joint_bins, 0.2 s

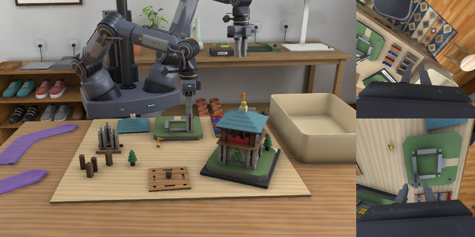R joints -27 64 14 52 -29 78 -25, 550 98 127, 0 1 -100, -94 35 0, 39. L joints 11 6 -3 86 -19 79 -3, 415 396 279, 8 1 -100, -16 99 0, 20. Torso joints 490. Base. Camera 1653 -373 588, -86 33 -38, 37 93 -2

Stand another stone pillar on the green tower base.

133 118 128 136 129 129 124 91 123 131 126 156 116 83 185 47 128 128 128 128
